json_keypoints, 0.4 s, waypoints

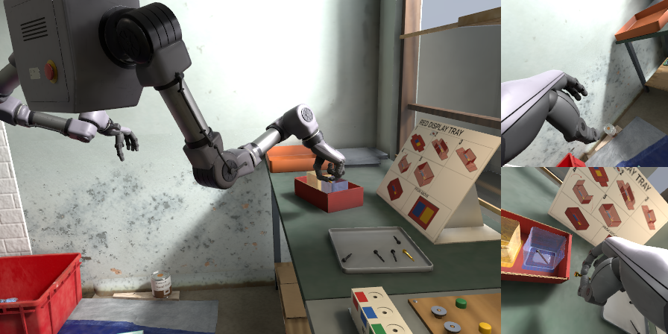R 548 -351 107, -4 7 -100, 59 -80 -8, 0, tips 16 38 108, 21 52 109, 5 45 63, -12 42 56, -28 40 51. L 349 411 170, 22 9 -97, -91 -35 -24, 70, tips 15 -4 124, 24 -89 125, 5 -89 125, -15 -90 122, -37 -90 109. Base. Camera -450 -877 450, 74 62 -25, 63 -77 -5
{"right": {"points": [553.8, -358.5, 226.2, 542.5, -342.6, 107.3, 554.4, -358.6, 105.8], "thumb": [15.6, 38.2, 108.0], "index": [21.3, 52.1, 109.2], "middle": [5.0, 44.8, 62.7], "ring": [-11.7, 42.2, 55.9], "little": [-27.6, 39.5, 51.2]}, "left": {"points": [322.5, 400.3, 286.7, 308.5, 395.1, 159.4, 390.3, 426.2, 181.1], "thumb": [15.0, -4.0, 124.2], "index": [24.3, -89.0, 125.5], "middle": [5.0, -89.2, 125.2], "ring": [-14.6, -89.9, 121.8], "little": [-37.0, -89.7, 108.8]}, "base": [0.0, 0.0, 0.000]}

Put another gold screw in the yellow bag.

{"right": {"points": [633.2, -287.4, 225.5, 624.2, -276.7, 105.9, 637.6, -291.5, 105.3], "thumb": [16.8, 43.8, 105.4], "index": [21.4, 46.9, 105.8], "ring": [-11.5, 41.4, 56.6], "little": [-27.4, 39.6, 51.1]}, "left": {"points": [323.0, 400.4, 286.7, 309.0, 395.1, 159.4, 390.7, 426.3, 181.0], "thumb": [15.2, -4.6, 124.2], "index": [24.7, -88.8, 125.4], "middle": [5.0, -89.2, 124.8], "ring": [-14.7, -90.0, 121.8], "little": [-37.2, -89.7, 109.0]}, "base": [-0.1, -0.1, 0.000]}
